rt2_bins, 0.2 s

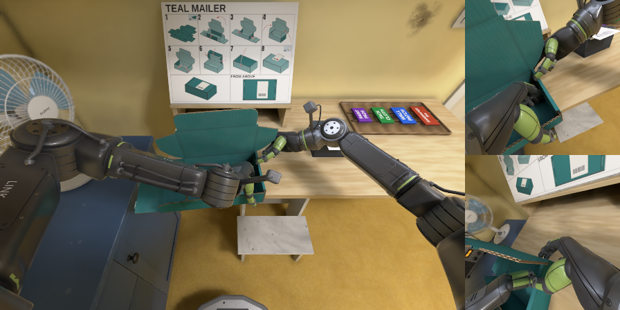R 513 -69 934, -47 79 -40, 88 36 -32, 44, tips 19 19 124, 23 75 125, 6 80 125, -10 40 60, -21 40 55. L 426 -57 890, 1 -34 -94, -100 1 -1, 71, tips 16 -3 124, 19 -89 125, 4 -87 125, -13 -83 121, -27 -85 109. Base. Head 0 49. Camera 102 -1 1410, 66 0 -75, 0 -100 0

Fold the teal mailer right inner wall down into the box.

0 128 128 126 128 128 127 144 127 126 128 128 128 128 128 128 128 127 128 129 127 128 129 128 128 128 128 128 128 76 128 128 128 128 128 128 128 128 128 128 128 128 128 128 128 128 128 128 128 128
